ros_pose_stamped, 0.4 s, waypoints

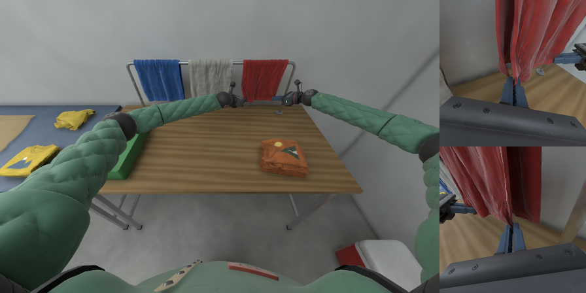R 1016 -354 136, 65 67 -36, 71 -70 -1, 5. L 1017 -159 126, 66 -66 -36, -70 -71 2, 3. Base. Head 0 46. Camera 148 -4 608, 69 0 -73, 0 -100 0
right_pose: {position: {x: 1.0163, y: -0.3537, z: 0.1356}, orientation: {x: -0.762, y: -0.316, z: -0.519, w: 0.222}}
right_gripper: {position: 0.0049}
left_pose: {position: {x: 1.0166, y: -0.1592, z: 0.1257}, orientation: {x: 0.765, y: -0.307, z: 0.519, w: 0.224}}
left_gripper: {position: 0.0031}
base: {forward: 0.0000, left: 0.0000, turn_left: 0.000}
head: {pan: 0.000, tilt: 0.803}

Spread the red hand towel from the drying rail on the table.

right_pose: {position: {x: 0.9653, y: -0.3546, z: 0.1475}, orientation: {x: -0.792, y: -0.300, z: -0.473, w: 0.242}}
right_gripper: {position: 0.0043}
left_pose: {position: {x: 0.9635, y: -0.1592, z: 0.1469}, orientation: {x: 0.796, y: -0.293, z: 0.473, w: 0.241}}
left_gripper: {position: 0.0035}
